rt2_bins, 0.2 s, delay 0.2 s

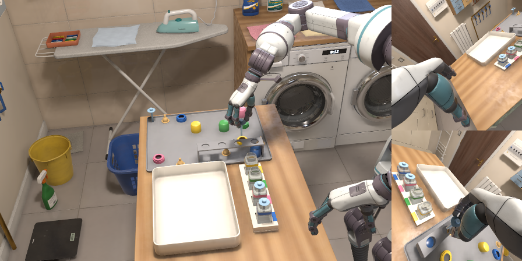R 518 -376 196, 1 -1 -100, 98 21 1, 32, tips 20 32 153, 34 84 155, 9 85 155. L 599 352 352, 1 0 -100, -87 50 0, 119, tips 21 14 152, 30 -130 154, 6 -130 154. Base. Camera 1194 942 1268, -27 -75 -60, -92 38 -6

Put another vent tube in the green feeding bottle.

0 135 159 133 127 128 134 217 128 128 128 128 128 128 128 128 128 128 128 128 128 128 128 0 128 128 128 128 128 128 128 128 128 128 128 128
